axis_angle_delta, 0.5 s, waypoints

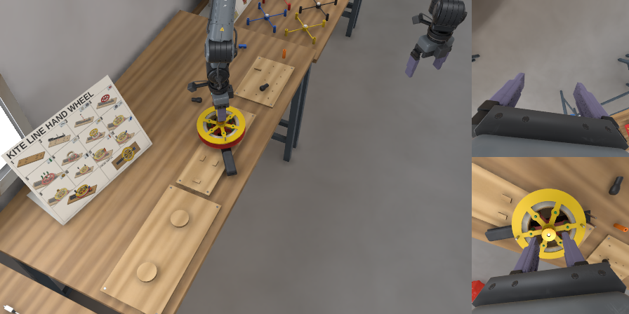R 262 -641 937, -4 2 -100, -99 14 4, 44. L 463 -18 1118, 0 0 -100, 0 100 0, 94. Base. Camera 1260 -938 2097, -55 20 -81, 34 94 0

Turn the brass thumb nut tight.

right position: 0.1 -0.2 -3.7; rotation: 0.17 -0.02 0.99 0.1
left position: 0.0 0.0 -0.1
base: 0.0 0.0 0.0
